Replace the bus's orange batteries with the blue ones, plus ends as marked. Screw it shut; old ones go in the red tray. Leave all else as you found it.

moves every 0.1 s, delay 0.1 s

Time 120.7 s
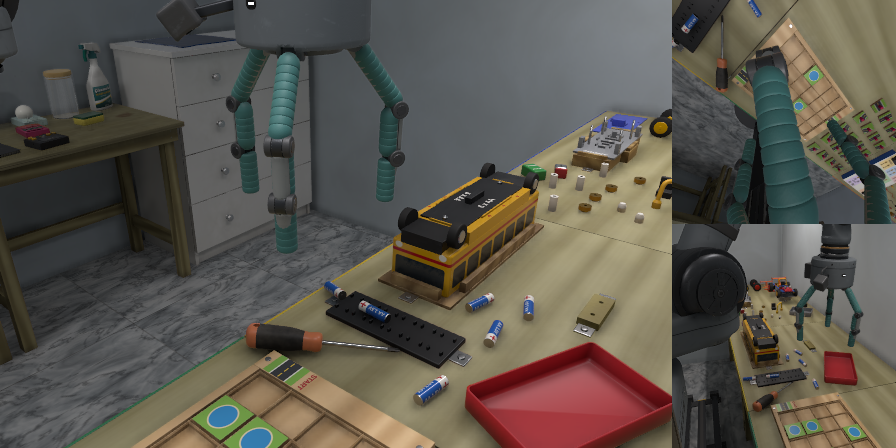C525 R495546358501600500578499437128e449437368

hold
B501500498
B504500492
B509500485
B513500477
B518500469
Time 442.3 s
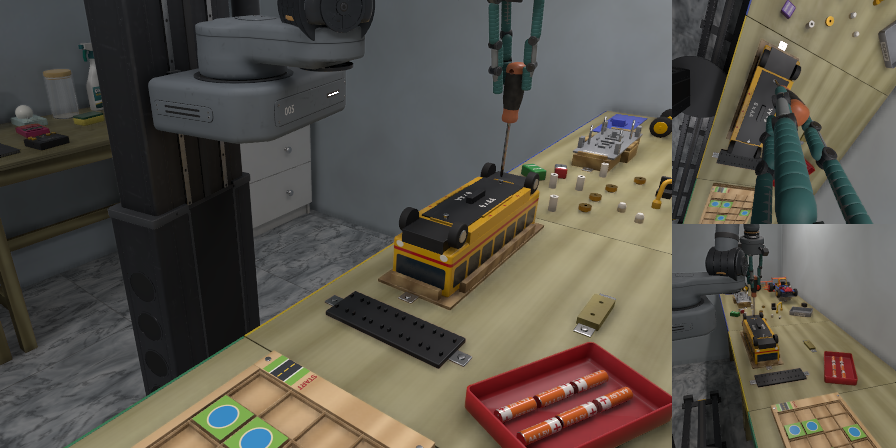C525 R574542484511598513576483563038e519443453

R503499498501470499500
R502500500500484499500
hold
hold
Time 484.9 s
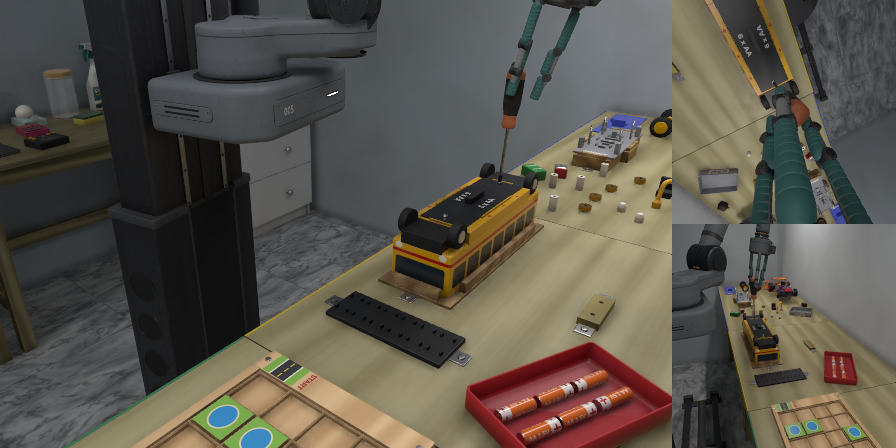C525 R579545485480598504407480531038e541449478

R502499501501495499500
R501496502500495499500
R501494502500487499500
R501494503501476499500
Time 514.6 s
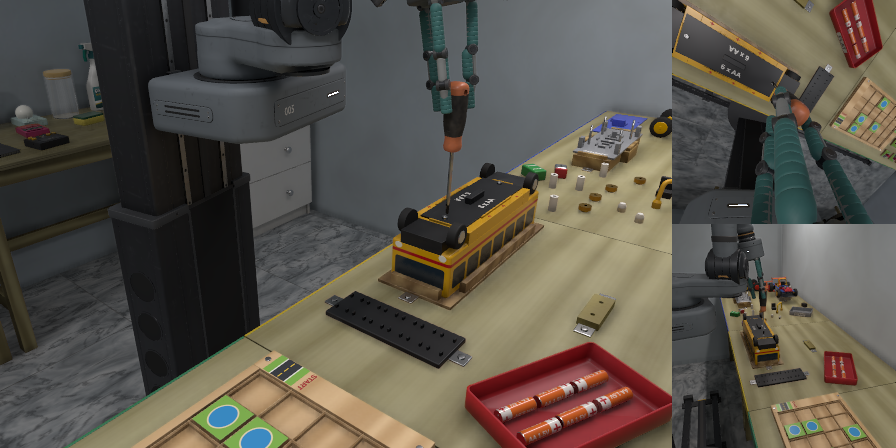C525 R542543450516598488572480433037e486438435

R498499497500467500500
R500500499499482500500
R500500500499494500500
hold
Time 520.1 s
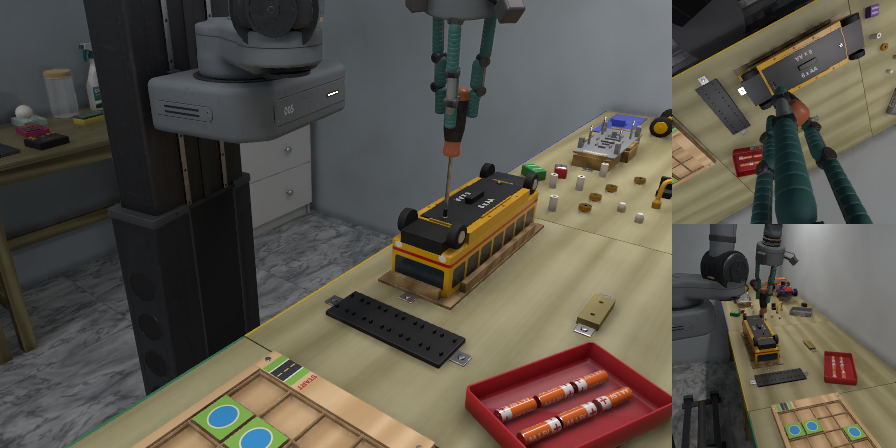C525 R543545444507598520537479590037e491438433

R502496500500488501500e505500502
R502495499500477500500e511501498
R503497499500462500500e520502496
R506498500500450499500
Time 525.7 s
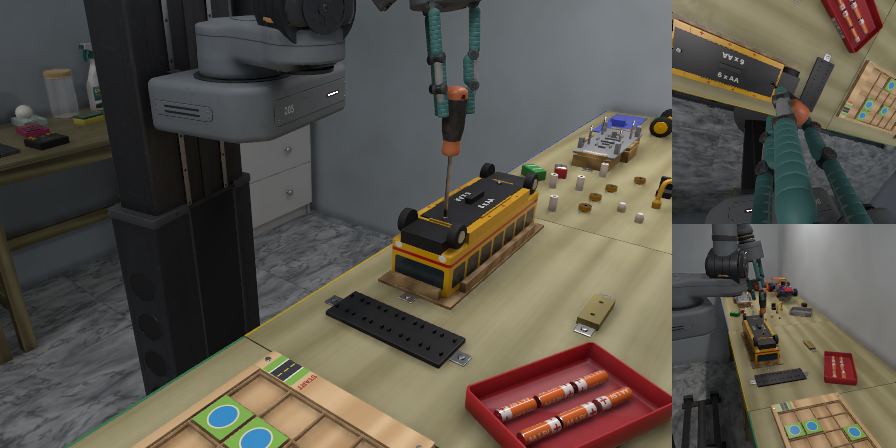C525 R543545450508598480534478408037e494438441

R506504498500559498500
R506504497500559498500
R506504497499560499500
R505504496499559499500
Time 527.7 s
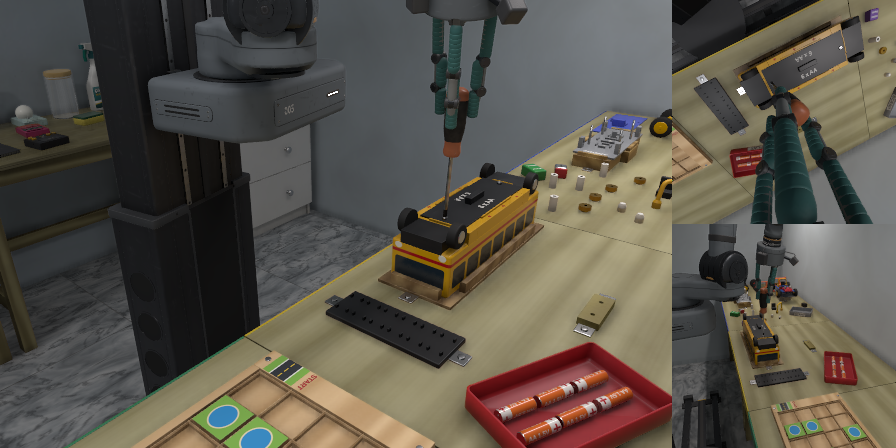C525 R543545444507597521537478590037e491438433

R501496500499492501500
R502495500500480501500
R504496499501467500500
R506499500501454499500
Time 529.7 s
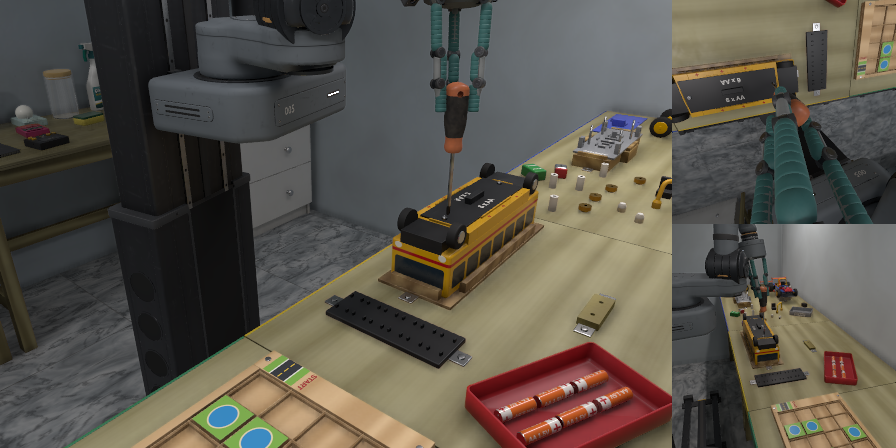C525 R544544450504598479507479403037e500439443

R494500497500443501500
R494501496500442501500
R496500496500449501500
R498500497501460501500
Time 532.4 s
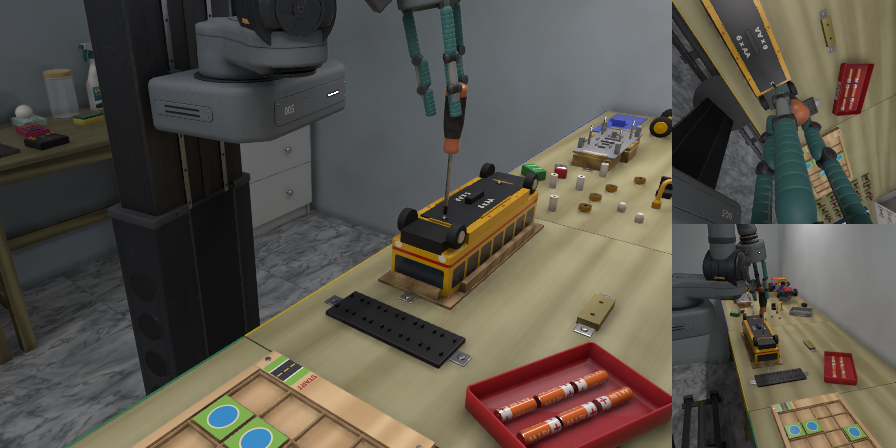C525 R541544448521598495592479467037e482438433

R499505500
R500504500500502500500
R500503500500512500500
R501504502500524500500
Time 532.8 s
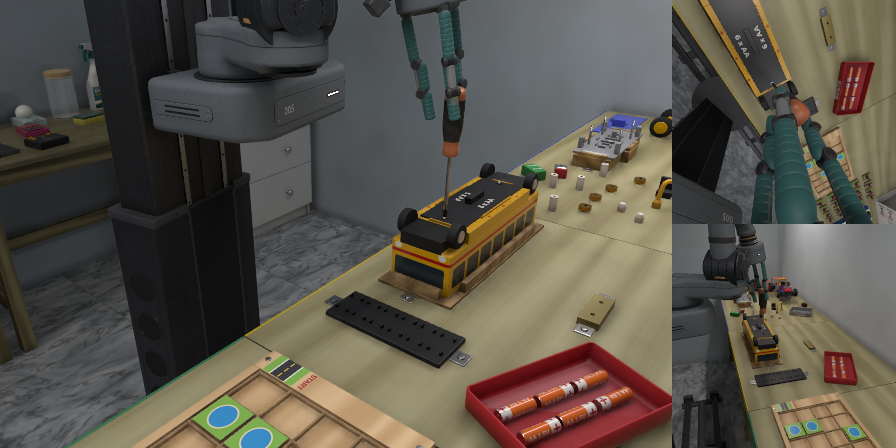C525 R541545448521598493589478461037e484438434

R503504503500539500500
R505504504500551500500
R506504503500557500500e531506517
R506504502500557500500
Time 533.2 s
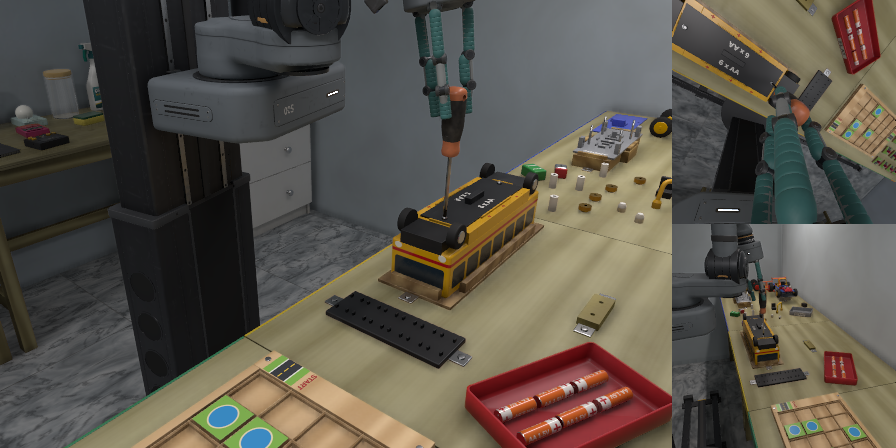C525 R543545450510597480545478414037e495439440

R505504499501558498500e525510510
R505504499501558498500e523509506
R506504498500557498500e523510503
R506504497500557498500
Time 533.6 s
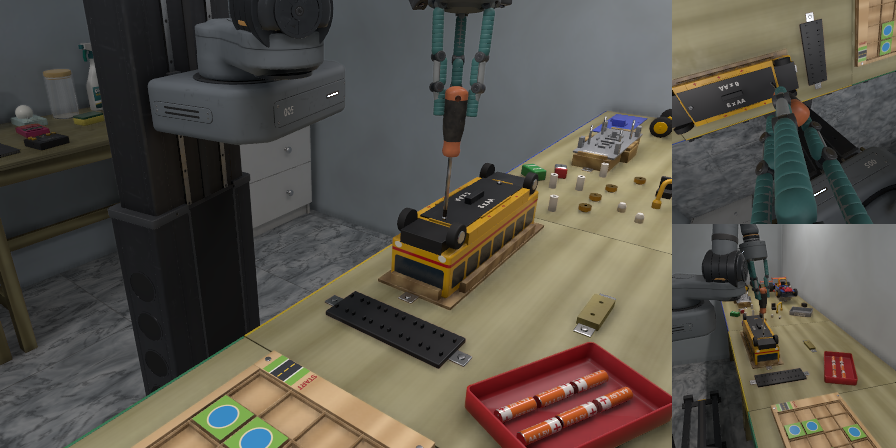C525 R545545450494597478475478406037e503442444

R505504496500558498500
R505504495500558498500
R504504495499558499500
R503504494499557499500
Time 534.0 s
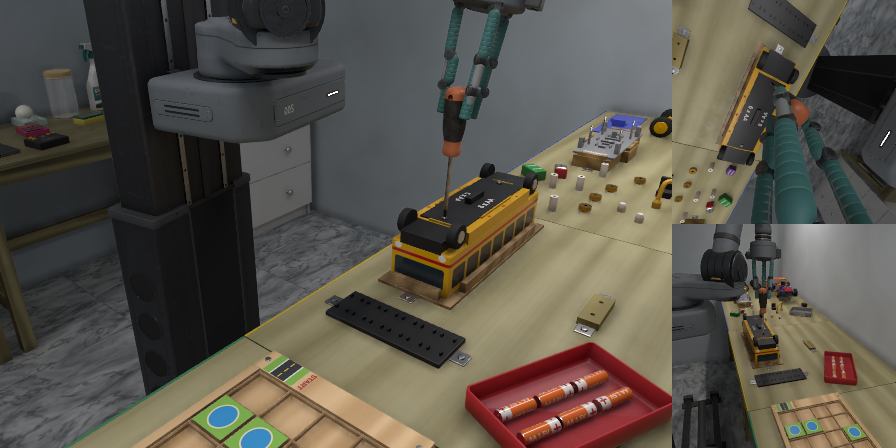C525 R547545448479597491409477465037e513446441

R501504495499548498500
R500504496499536498500
R501504498499521499500
hold
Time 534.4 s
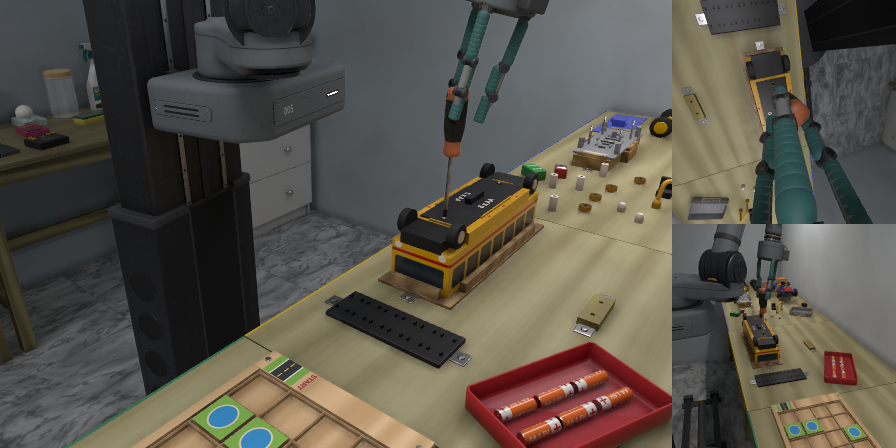C525 R547545447478597502403478513037e513446437

R501504499
hold
hold
hold
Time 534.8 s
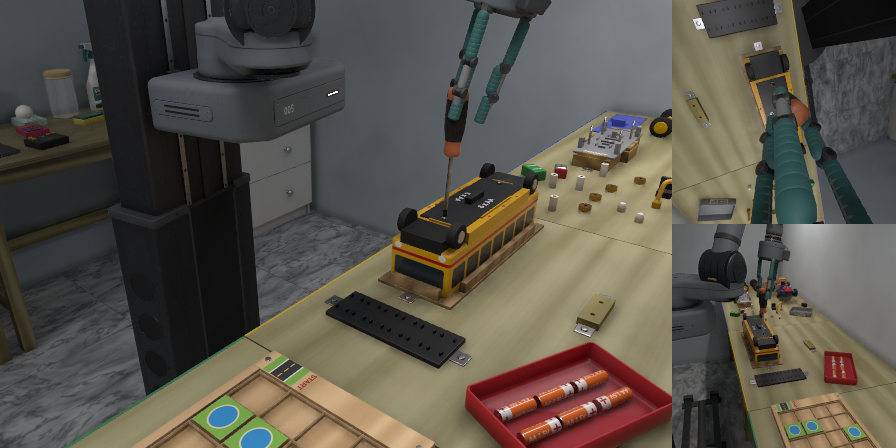C525 R547545447477597502404477514037e513446437

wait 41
R501504499500501499500
hold
R501503500500499499500
R501502500500497499500
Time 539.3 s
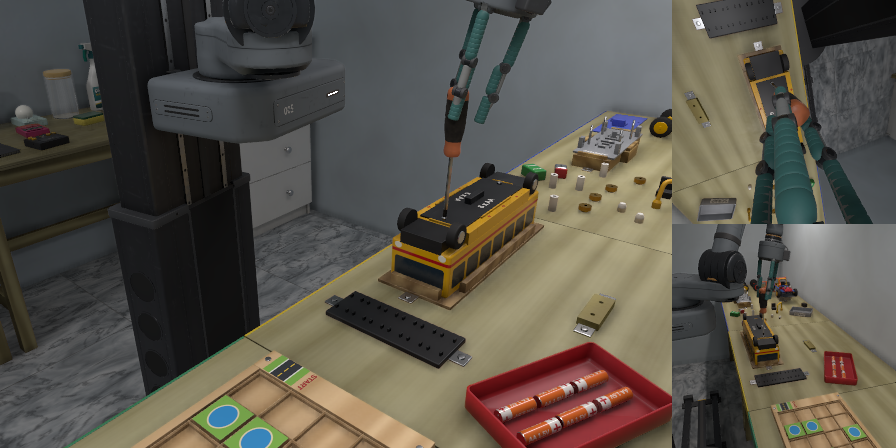C525 R547545447478597502403477513037e513446437

R501500500500496499500
R501498500500496499500
R501494499500497500500
R501491498502497501500
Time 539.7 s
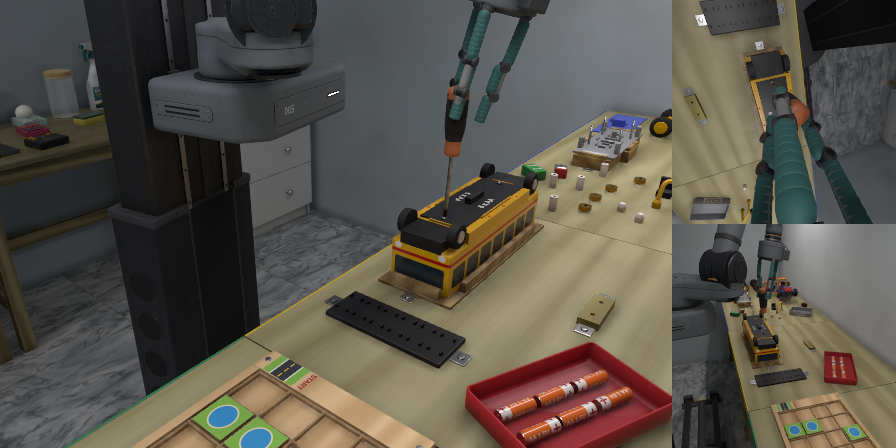C525 R547544447478597501403478508037e512446438

R501491493508497503500
R500494485514497505500
R496500474522497505500
R491505466529497503500
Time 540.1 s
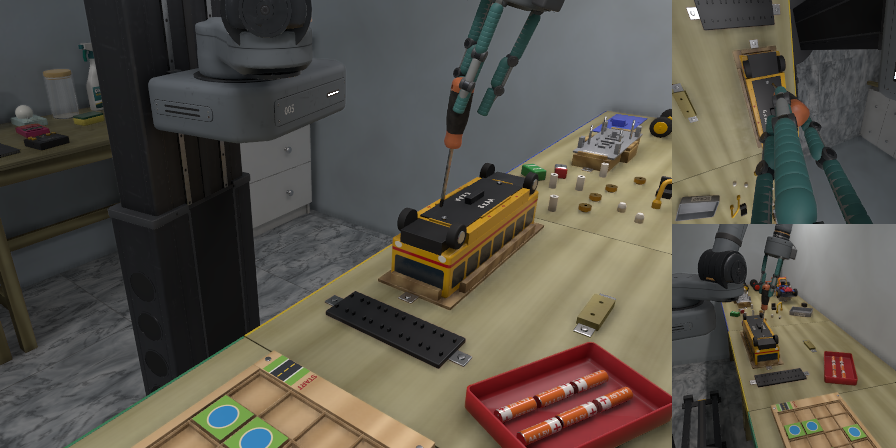C525 R547541442472595514404472500037e514446433

R482509460533499496500
R474513458533502487500
R465516459530505479500
R459519462525508473500
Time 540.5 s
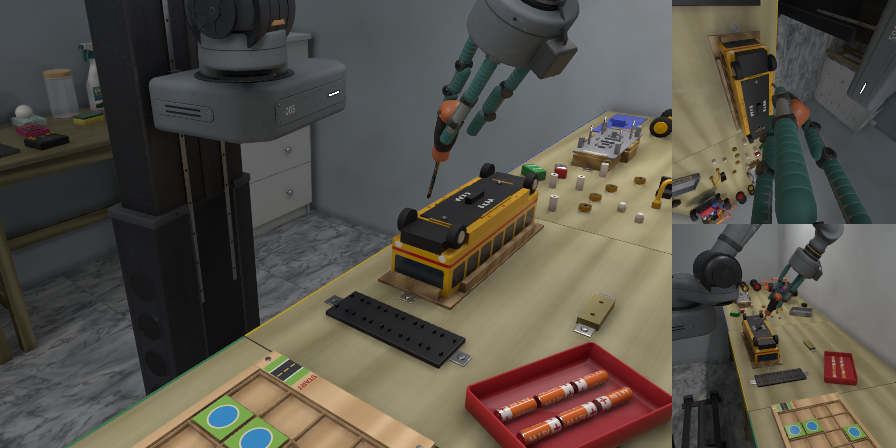C525 R539546425482580557402485489037e512453411

R455520467518511469500e433517449
R453521471511513467500
R450523476504516465500
R450524480498518465500
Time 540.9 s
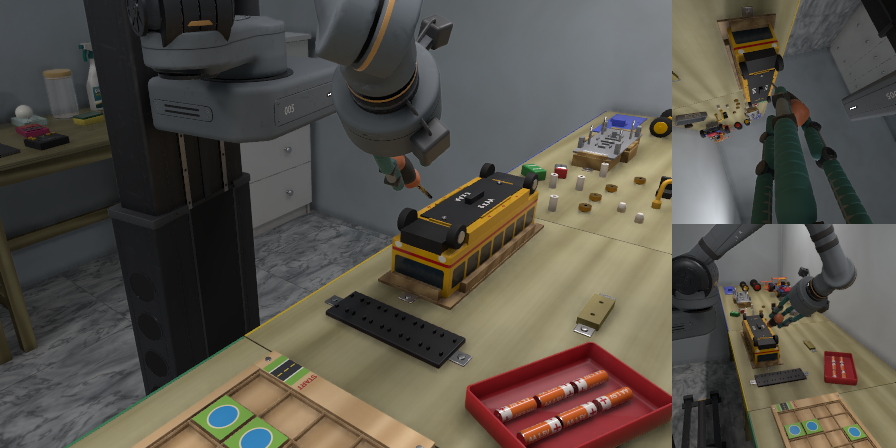C525 R519555412528562574406533508037e485461388

R451526483492520467500
R453527485487521470500e415533475
R456527488483521474500e416539476
R461529489481521479500e412547484
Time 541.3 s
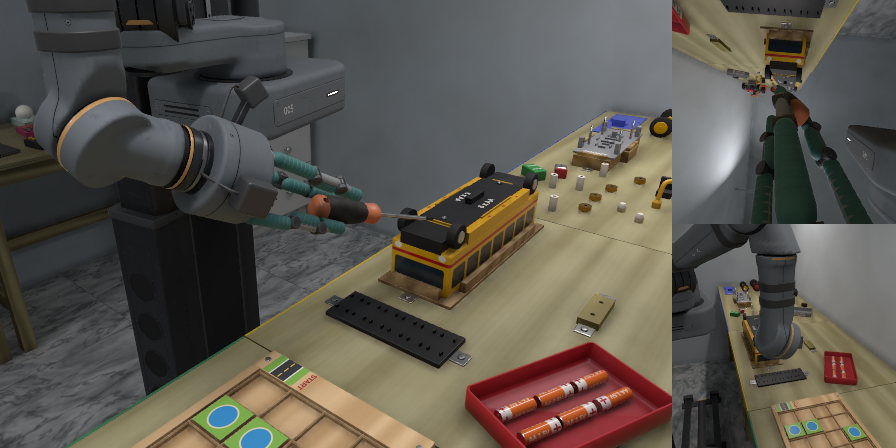C525 R498567405574545550438574525037e448473375

R464532491479520484500e411555497
R467535492478520487500e412563513
R473540493479518491500e422567525
R479545495482516494500
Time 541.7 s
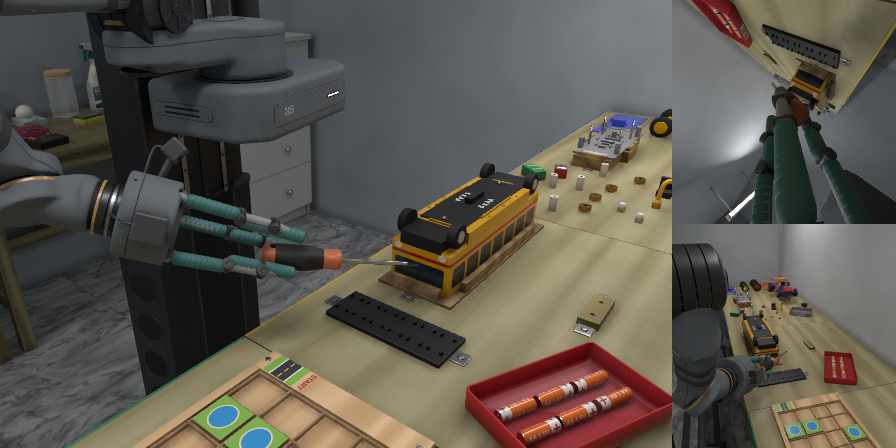C525 R483581401594533511465593515037e409498374

R487546497487512497500e456561536
R492543499492508499500e473549533
R497536499496504500500e490535522
R499528499e500524511
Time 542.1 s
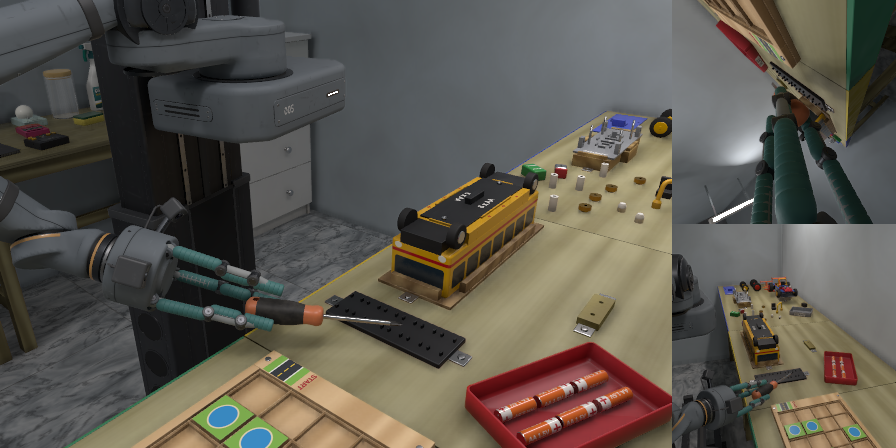C525 R478602400596527490473596503037e388529391

R499519500
R499512500500500501500
R499506500
R500503500
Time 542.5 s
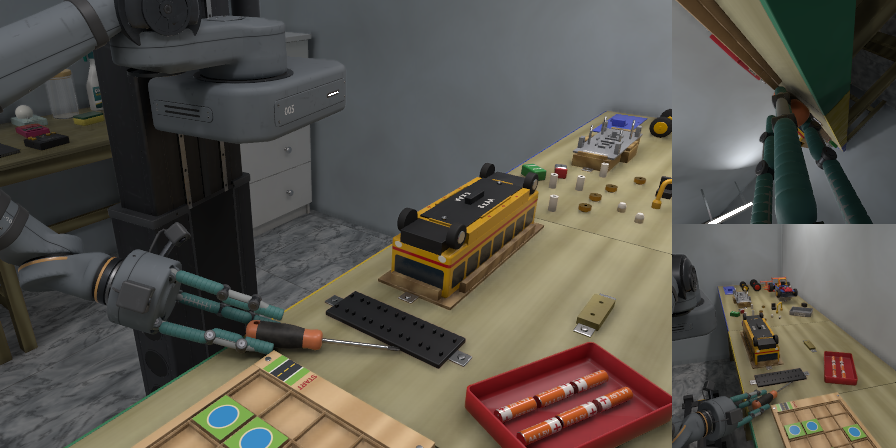C525 R477608400595528490472596503037e389533392

hold
hold
hold
R500500500500500501510
R500499499500500501509
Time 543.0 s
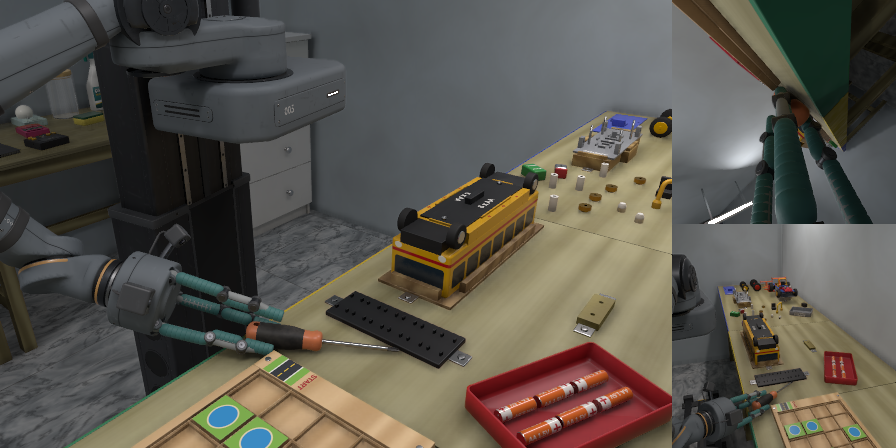C525 R477608400595528490472596503037e389534392

hold
hold
hold
R501500500
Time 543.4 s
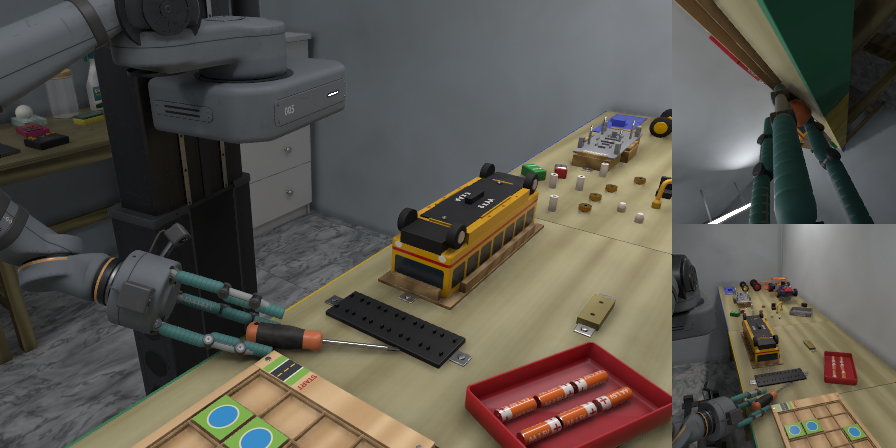C525 R477608400595529490471596503046e389533392

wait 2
R500497500
R500492500
R500484500
R499477500
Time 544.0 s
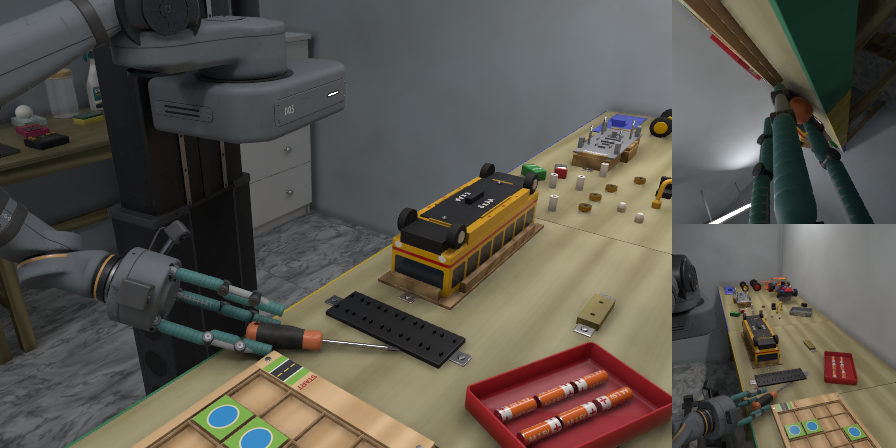C525 R477606400595529490471596503046e388530391

R496470500
R493464500
R490460501
R489460501
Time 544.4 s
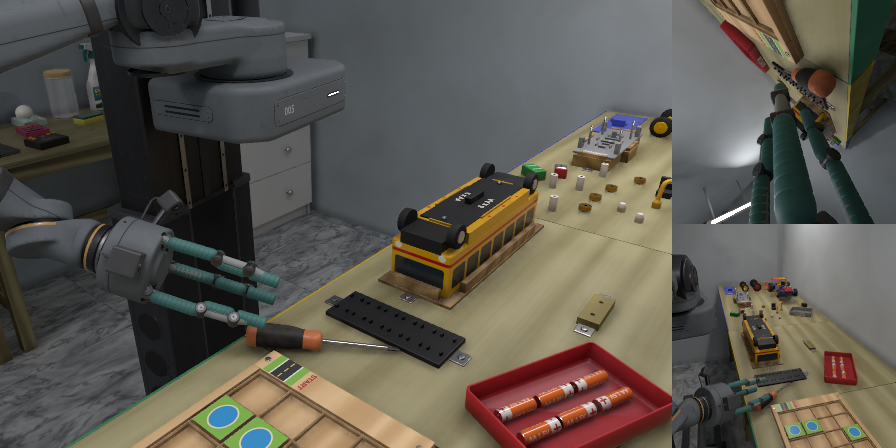C525 R475592400595530490470595503046e385515392

R490463501
R491467501
R493476501e498476512
R496486501
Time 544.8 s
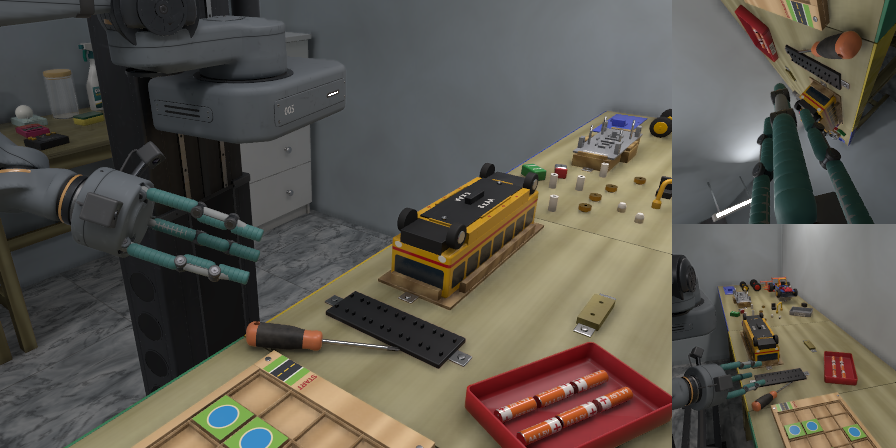C525 R471578400595530490470595503046e383502394

R499494500
hold
hold
hold
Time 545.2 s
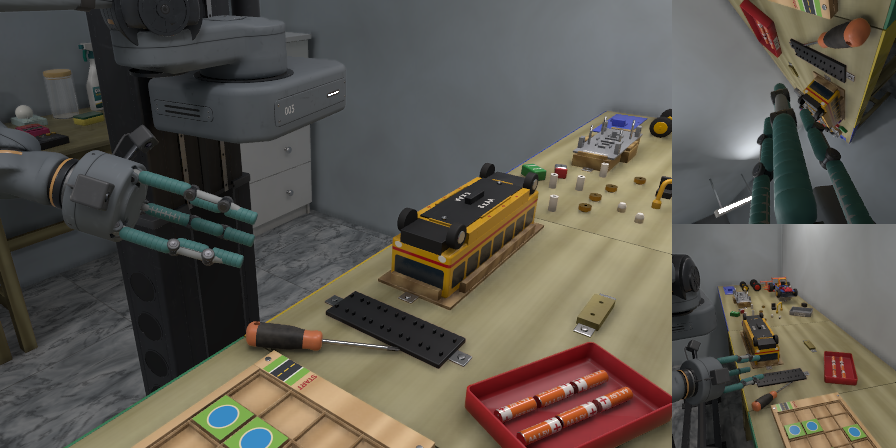C525 R470574401595529490471596503046e383498396

hold
hold
hold
hold
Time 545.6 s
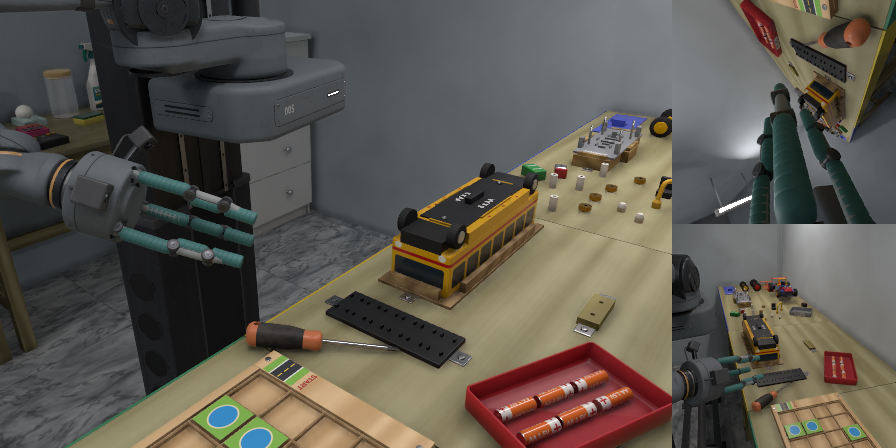C525 R470574401595529490471596503046e383498396

hold
hold
hold
hold
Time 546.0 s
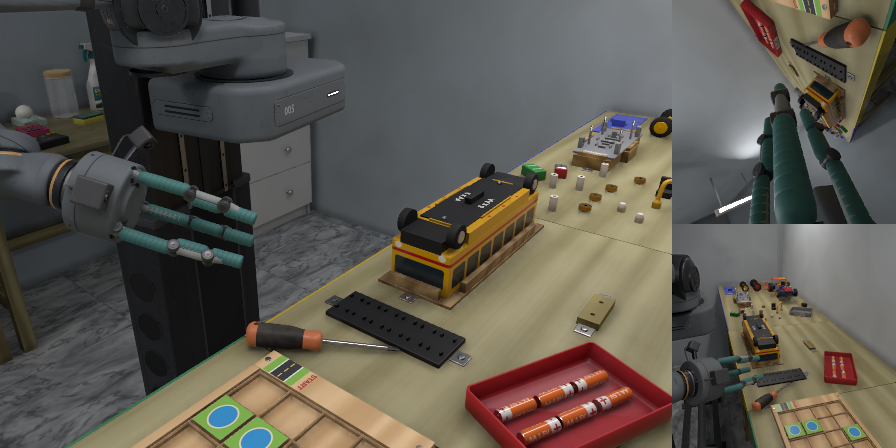C525 R470574401595529490471596503046e383498396

done
